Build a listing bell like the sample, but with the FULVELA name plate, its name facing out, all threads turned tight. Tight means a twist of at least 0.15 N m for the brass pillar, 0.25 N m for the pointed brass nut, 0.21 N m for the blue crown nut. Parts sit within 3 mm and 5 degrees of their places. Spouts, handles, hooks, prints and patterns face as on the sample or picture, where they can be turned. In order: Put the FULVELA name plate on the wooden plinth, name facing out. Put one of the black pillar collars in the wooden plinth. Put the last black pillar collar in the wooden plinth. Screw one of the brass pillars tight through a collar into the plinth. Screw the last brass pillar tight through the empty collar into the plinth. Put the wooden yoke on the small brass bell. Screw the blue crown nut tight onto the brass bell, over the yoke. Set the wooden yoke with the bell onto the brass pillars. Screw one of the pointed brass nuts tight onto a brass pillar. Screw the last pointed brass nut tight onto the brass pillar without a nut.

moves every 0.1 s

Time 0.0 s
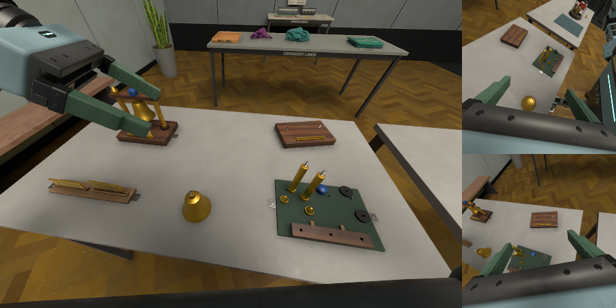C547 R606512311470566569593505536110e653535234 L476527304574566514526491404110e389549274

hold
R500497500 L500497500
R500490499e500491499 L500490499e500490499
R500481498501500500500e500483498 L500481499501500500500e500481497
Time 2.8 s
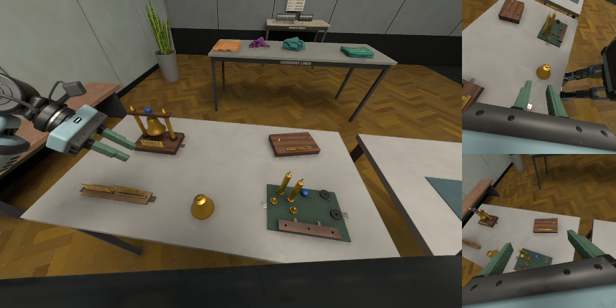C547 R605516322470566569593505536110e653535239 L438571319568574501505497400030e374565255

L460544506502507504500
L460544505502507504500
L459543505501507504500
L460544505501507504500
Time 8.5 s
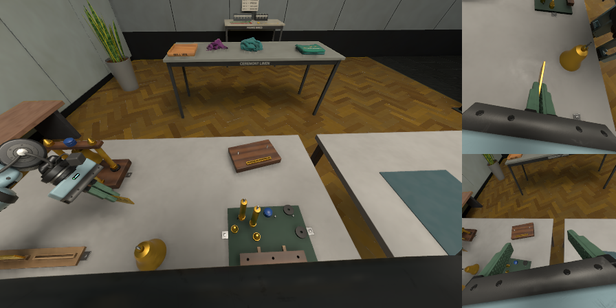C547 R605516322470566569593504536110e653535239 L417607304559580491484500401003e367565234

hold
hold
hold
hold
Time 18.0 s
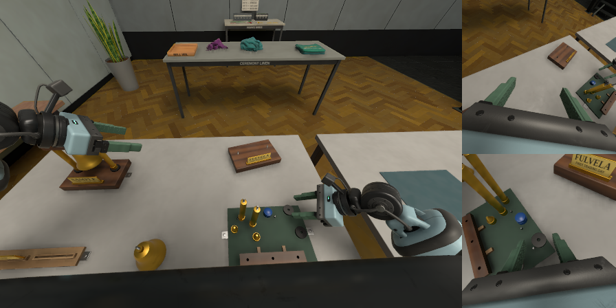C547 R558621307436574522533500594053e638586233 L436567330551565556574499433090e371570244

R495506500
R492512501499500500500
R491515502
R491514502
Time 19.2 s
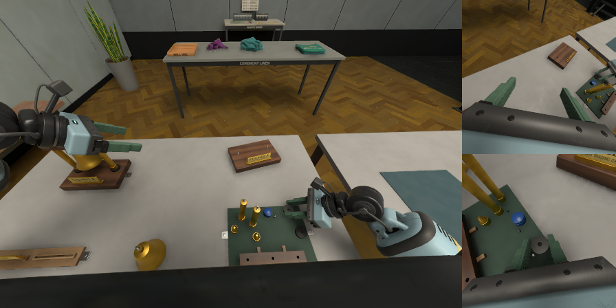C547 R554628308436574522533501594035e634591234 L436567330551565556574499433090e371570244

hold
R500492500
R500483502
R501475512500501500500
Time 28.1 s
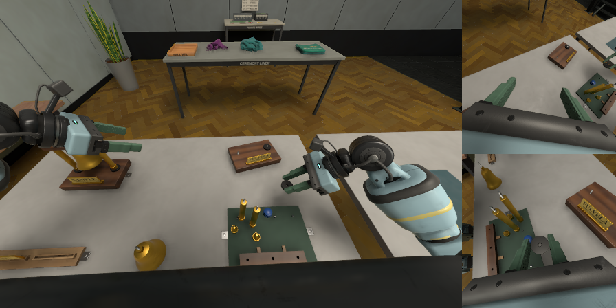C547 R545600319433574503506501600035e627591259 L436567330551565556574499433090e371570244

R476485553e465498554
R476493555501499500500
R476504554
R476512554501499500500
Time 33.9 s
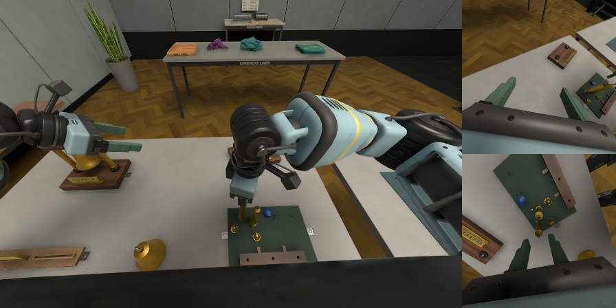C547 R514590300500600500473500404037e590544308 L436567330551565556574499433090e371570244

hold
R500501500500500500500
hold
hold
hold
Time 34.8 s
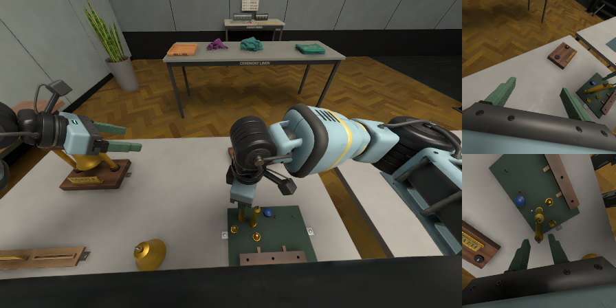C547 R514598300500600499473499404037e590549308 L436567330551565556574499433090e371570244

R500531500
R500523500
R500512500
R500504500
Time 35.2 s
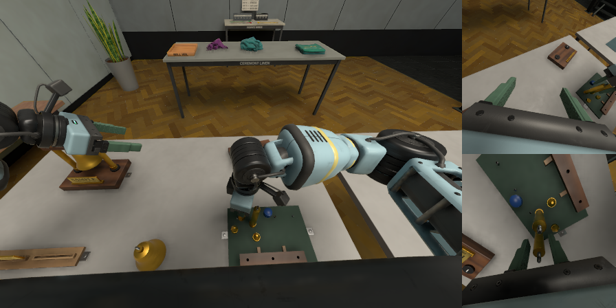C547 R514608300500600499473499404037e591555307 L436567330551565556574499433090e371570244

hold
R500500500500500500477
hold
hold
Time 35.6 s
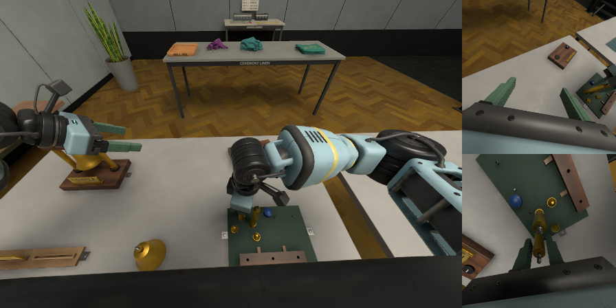C547 R514608300500600499473499404020e591555307 L436567330551565556574499433090e371570244

hold
hold
hold
R500491500500500500495
R500482502
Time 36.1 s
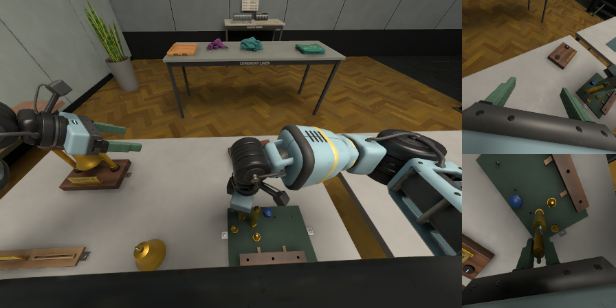C547 R514607300500600499473499404019e591554307 L436567330551565556574499433090e371570243

R499474513500505500500
R499469526500510500500
R498473541500515500500
R498481552500519500500
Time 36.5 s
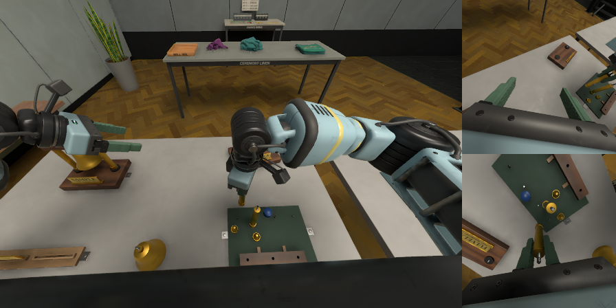C547 R513596311500600499460499408019e590548308 L436567330551565556574499433090e371570244

R498487557500522500500
R499489559501523500500
R498492559501522500500
R498492559501522500500
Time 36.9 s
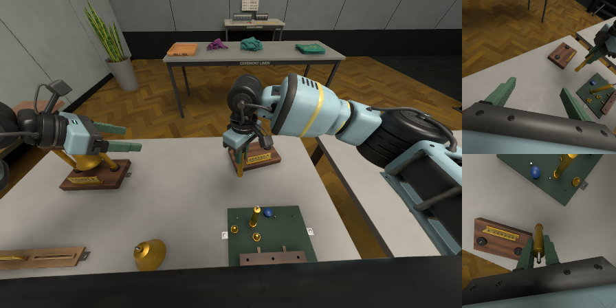C547 R512591336500600499432499426019e583544310 L436567330551565556574499433090e371570244

R498493557501522500500
R499494555501521500500
R499495548501518500500
R498497542501515500500
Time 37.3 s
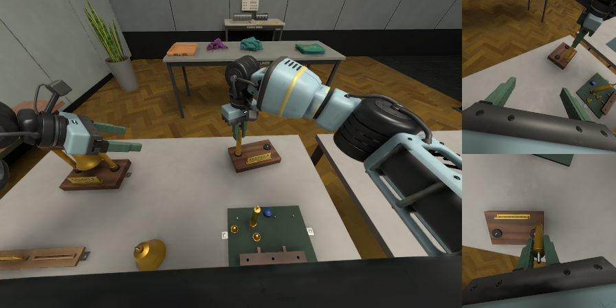C547 R511589360500600499413499451019e570540311 L436567330551565556574499433090e371570243

R498500534501512500500
R499503524501509500500
R500504514501506499500
R500503506
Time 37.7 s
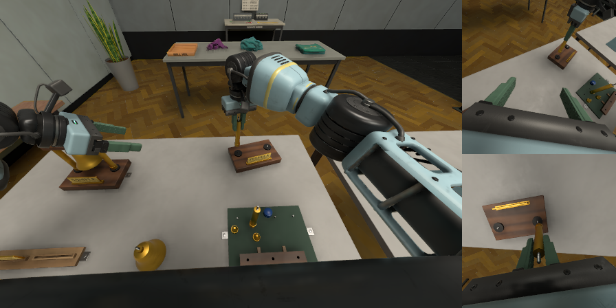C547 R510590370500600499407500463019e557539310 L436567330551565556574499433090e371570243

hold
hold
R500499500
hold
hold
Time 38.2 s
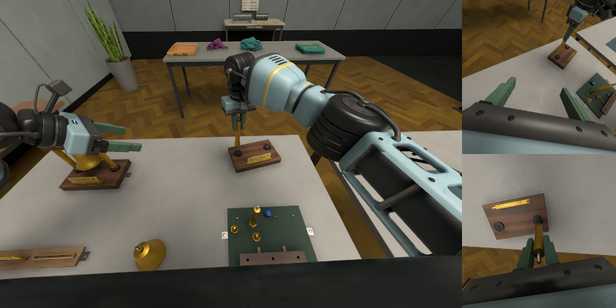C547 R510591371501600500407501464019e556539310 L436567330551565556574499433090e371570243

R501505498
R502511496
R504516495500500501500
R503515496
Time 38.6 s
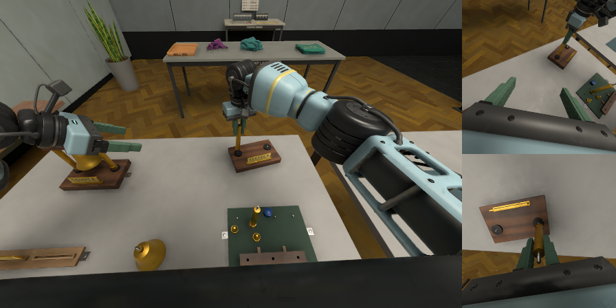C547 R511596370500600500407500464019e560541310 L436567330551565556574499433090e371570243

R502513497
R500509499
R500506500
R500505500
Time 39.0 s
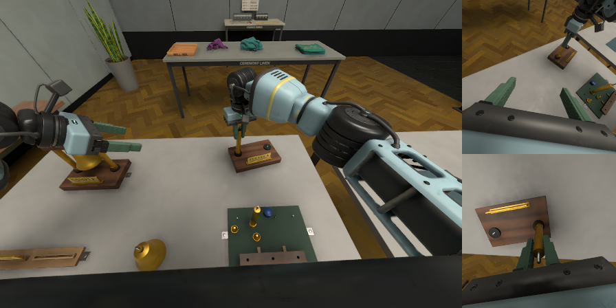C547 R512600369500600500407500464019e561544310 L436567330551565556574499433090e371570244

R500503500
hold
hold
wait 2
R501500500500523500507
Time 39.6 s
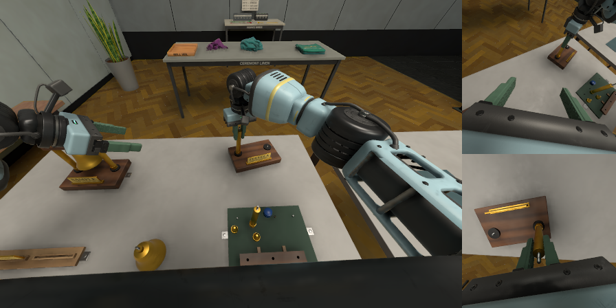C547 R511600369500600500407500464019e561544310 L436567330551565556574499433090e371570244

R501500500500546500500
R501500500500554500500
R501500500500555500500
R501500500500555500500
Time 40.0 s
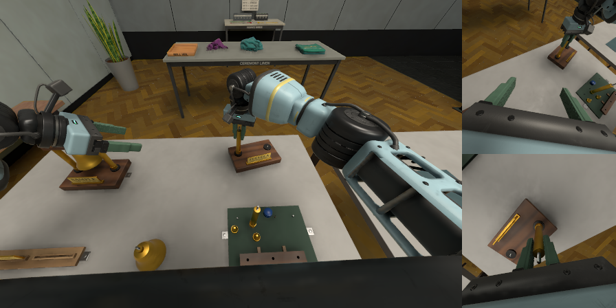C547 R512601369500600500407500537019e561545310 L436567330551565556574499433090e371570244

R500500500499555500500
R500500500499555500500
R500500500500555500500
R500500500500555500500
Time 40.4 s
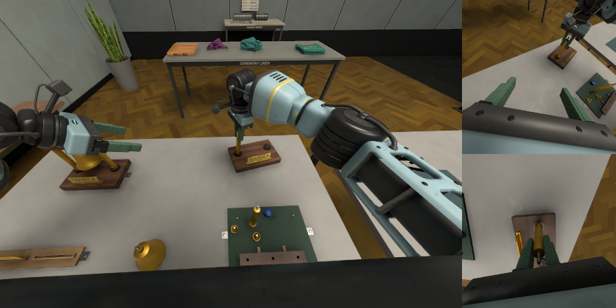C547 R511601369501600500455500589019e561545310 L436567330551565556574499433090e371570244

R500500500499555501500
R500500501500556501500
R500500501500556501500
R500500501500555501500
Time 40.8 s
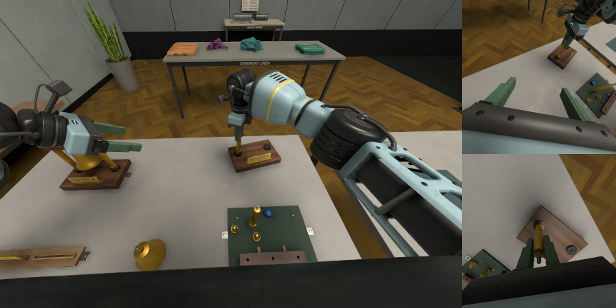C547 R512601369501600500546500589019e561546310 L436567330551565556574499433090e371570244

R500500501500555501500
R500500501500555501500
R500500501500555501500
R500500501500555501500
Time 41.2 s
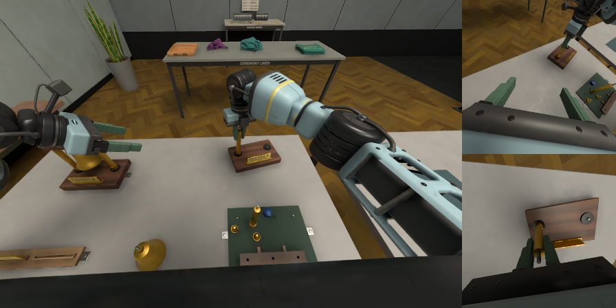C547 R512601369501600500596499526019e560546310 L436567330551565556574499433090e371570244

R500500501500555501500
R501500501500555501500
R501500501500555501500
R501500501500556501500e499506500
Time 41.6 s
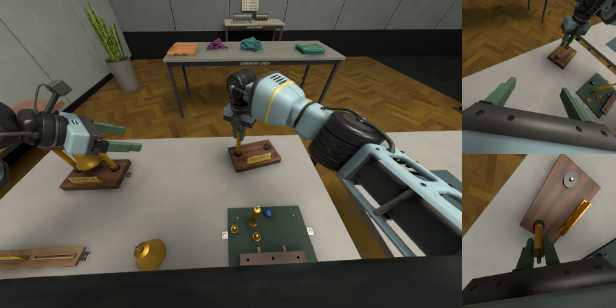C547 R512601369500600499585499447019e560547310 L436567330551565556574499433090e371570244

R501500501500556501500
R501500501500555501500
R501500501500555500500
R501500501500555500500
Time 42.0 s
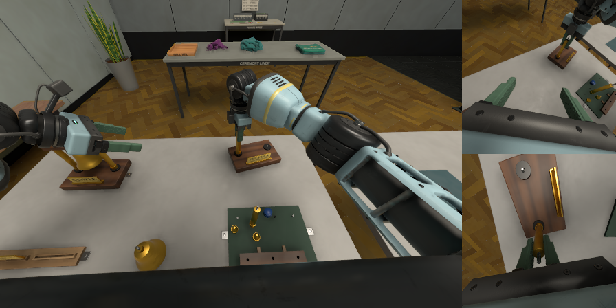C547 R511601369500600500517499402019e560549310 L436567330551565556574499433090e371570244

R501500501500553500500
R501500501500543500500
R501501501500527500510
R501501501500494500509
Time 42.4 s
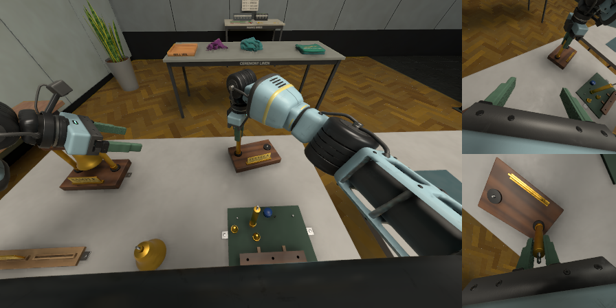C547 R511601369500600500459500409019e559550309 L436567330551565556574499433090e371570244

R501501501500462500500
R500500500500447501500
R500500499500445501500
R500500499501445500500
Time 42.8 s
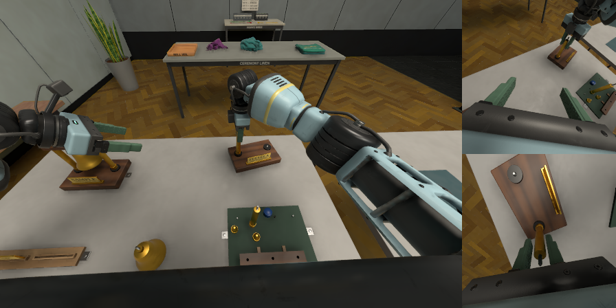C547 R512601369500600499523499403028e560549310 L436567330551565556574499433090e371570244

R499500500501445500500
R499500500500444500500
R500500500500445500500
R500500500500445500500
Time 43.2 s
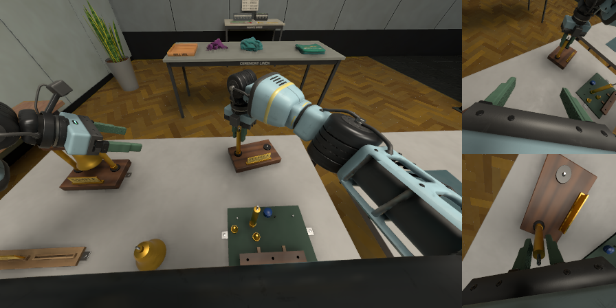C547 R512601369500600499587500451028e560548310 L436567330551565556574499433090e371570244

R500500500501445500500
R500500500501445500500
R500499500500445500500
R500499500500445500500
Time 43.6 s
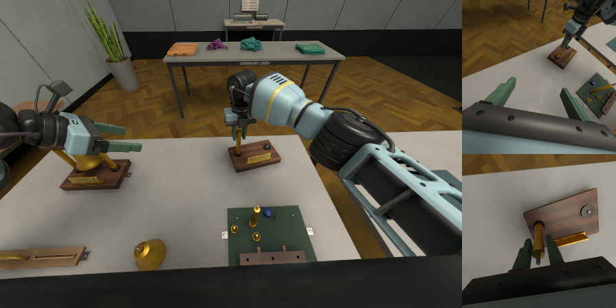C547 R512601369500600499595500532028e560547310 L436567330551565556574499433090e371570244

R500500500500445500500
R500500500500445500500
R500500501500445500500
R500500500500445500500
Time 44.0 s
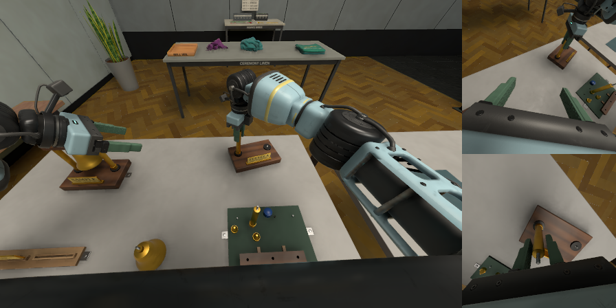C547 R512601369501600499541500591028e560546310 L436567330551565556574499433090e371570244

R500500500500445501500
R500500500500445501500
R500500500501445500500
R500500500501444500500
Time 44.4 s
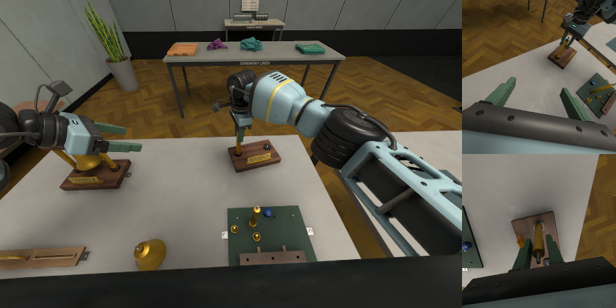C547 R512601369500600500460500592028e561545310 L436567330551565556574499433090e371570244

R500500500500445500500
R500500500500445500500
R500500500500445500500
R501500500500445500500
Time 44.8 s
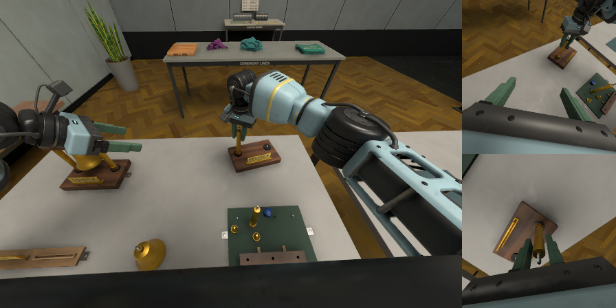C547 R512601369500600500405500532028e561545310 L436567330551565556574499433090e371570244

R500500500500446500500
R500500500500448500500
R500500500500454500500
R500500500500472500500
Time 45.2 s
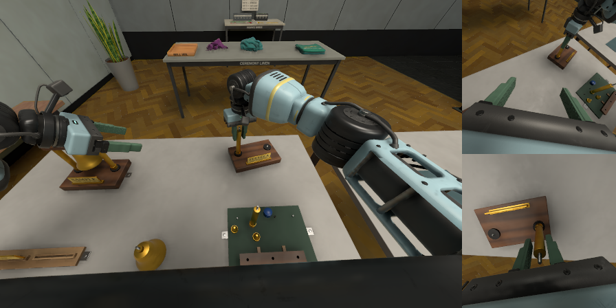C547 R512601369500600499407500464028e561544310 L436567330551565556574499433090e371570244

hold
hold
hold
R500500500500523500488
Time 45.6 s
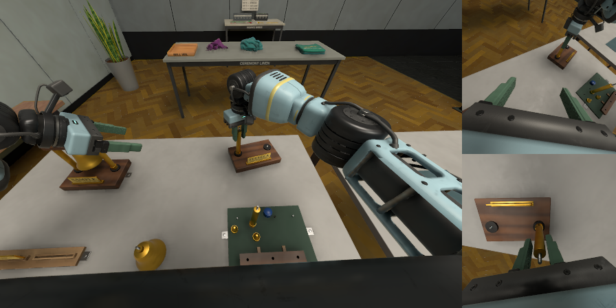C547 R512601369500600499413500450028e561544310 L436567330551565556574499433090e371570244

R500500500500546500500
R500500500500555500500
R501500501500555500500
R501500500500555500500
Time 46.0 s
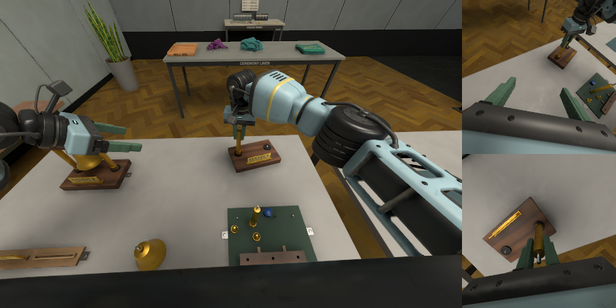C547 R512601369500600500403500522019e561544310 L436567330551565556574499433090e371570244

R501500500500555500500
R501500500500555500500e500505500
R500500500500555500500
R500500501500555500500
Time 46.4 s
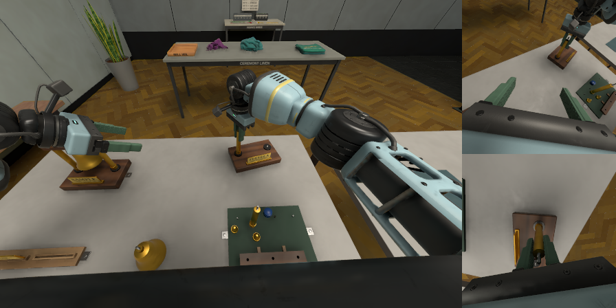C547 R512601369500600500450500587019e561546310 L436567330551565556574499433090e371570244

R500500501499556500500
R501500501499556500500
R501500501500555500500
R501500501500555500500
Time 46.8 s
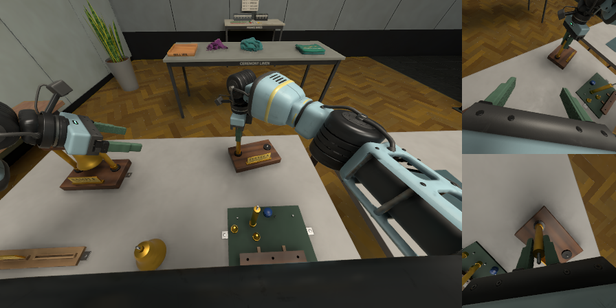C547 R512601369500600500531500595019e560546310 L436567330551565556574499433090e371570244

R500500501500555500500
R500500501500555500500
R501500501500555500500
R501500501499555500500
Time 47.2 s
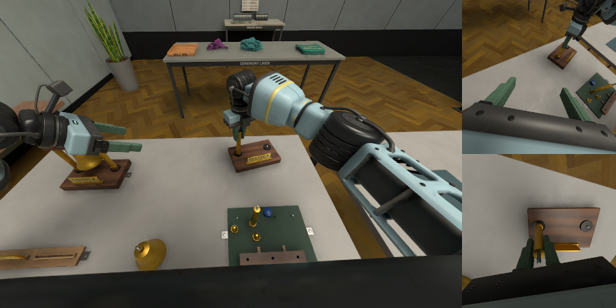C547 R512601369500600500591500542019e560547310 L436567330551565556574499433090e371570244

R501500501499556500500
R501500501500556500500
R501500501500555500500
R501500501500555500500
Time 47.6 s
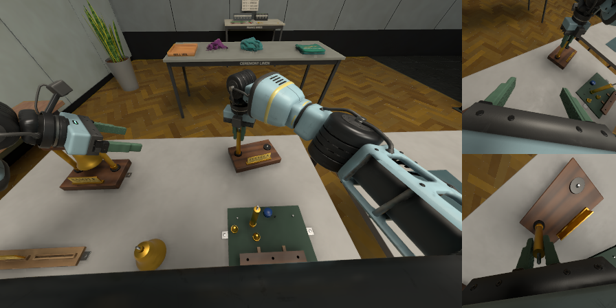C547 R511601369500600500592499460019e560547310 L436567330551565556574499433090e371570244

R501500501500555500500
R501500501500555500500
R501500501500555501500
R501500501500556501500e499507500
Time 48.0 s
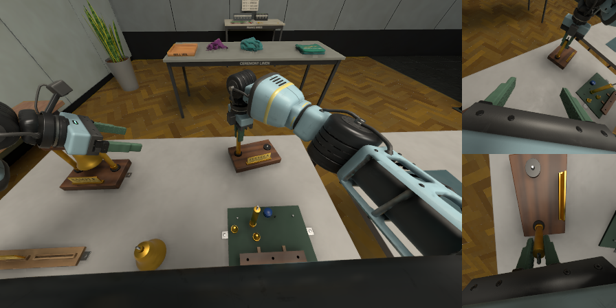C547 R511601369500600500533500406019e560548310 L436567330551565556574499433090e371570244

R501500501500555500500
R501500501500552500500
R501500501500543500509
R501500501500506500500
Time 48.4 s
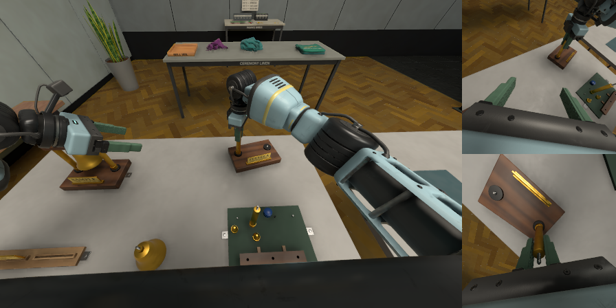C547 R512601369501600500459500409026e559550309 L436567330551565556574499433090e371570244

R500501500500466501500
R500500500500448501500
R500500500500445500500
R499500499500445500500
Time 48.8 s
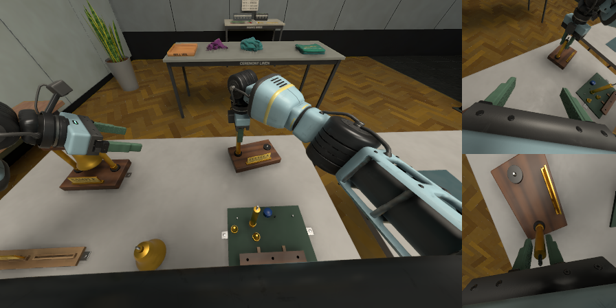C547 R512602370500600499522500402028e560549310 L436567330551565556574499433090e371570244

R499500499500445500500
R500499500501445500500
R500499501501445500500
R500500500500445500500
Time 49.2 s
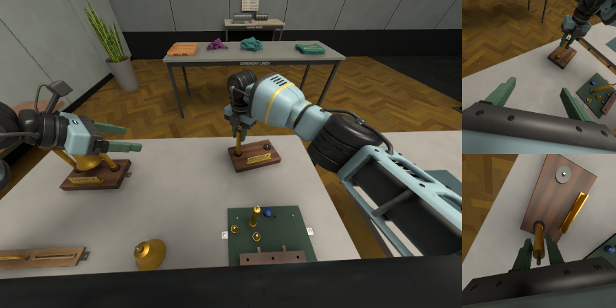C547 R512601369500600500587500451028e560548310 L436567330551565556574499433090e371570244

R500500500500445500500
R500500500500445500500
R500500500500445500500
R500500500501445500500
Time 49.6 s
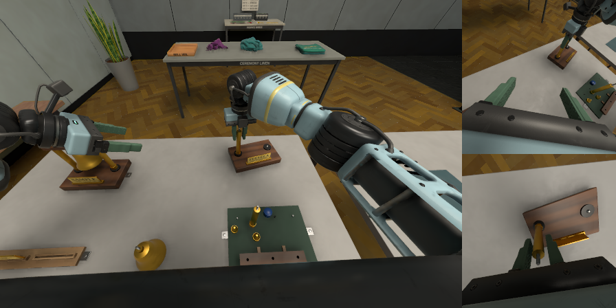C547 R512601369500600499595500531028e560547310 L436567330551565556574499433090e371570244

R500500500501444500500
R500500500500445500500
R500500500500445500500
R500500500500445500500
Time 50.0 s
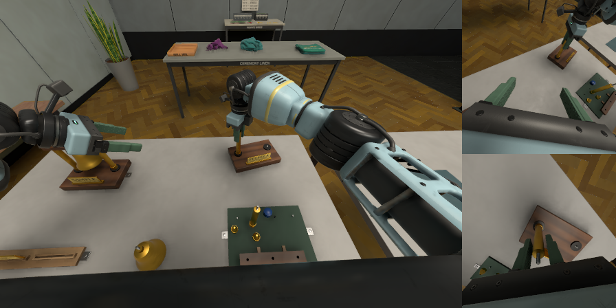C547 R512601369501600500541500591028e560546310 L436567330551565556574499433090e371570244

R500500500500445500500
R500500500500445500500
R500500500500445500500
R500500500500445500500
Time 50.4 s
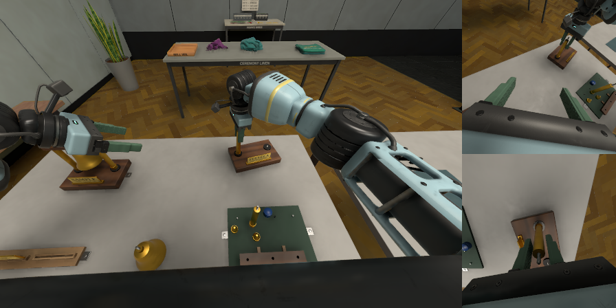C547 R512601369501600500470500595028e561545310 L436567330551565556574499433090e371570244

R500500500500445500500
R500500500500445500500
R500500501500445500500
R500500501500445500500
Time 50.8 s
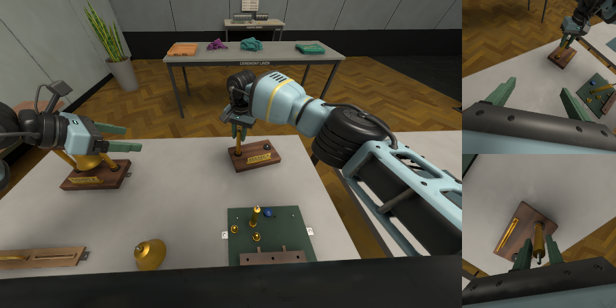C547 R512602369500600500405500533028e561545310 L436567330551565556574499433090e371570244

R500500500500445500500
R500500499500448500500
R500500500500454500500
R500500500500472500500
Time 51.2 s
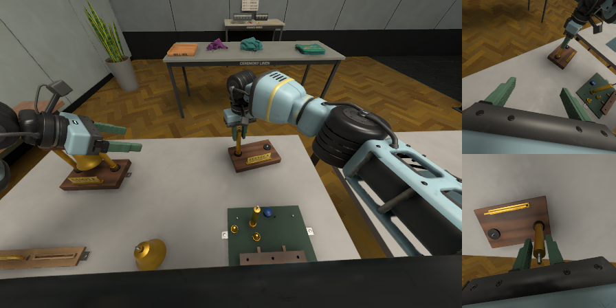C547 R512601369500600500409500458028e561544310 L436567330551565556574499433090e371570244

hold
R500500500500499500500
hold
R500500500500504500487
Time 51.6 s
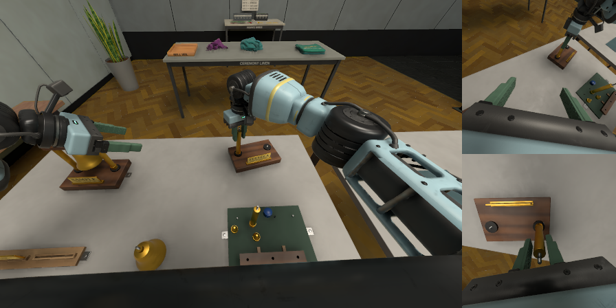C547 R512601369500600500413500450028e561544310 L436567330551565556574499433090e371570244

R500500500500523500500
R501500500500544500500
R501500500500553500500
R501500500500555500500
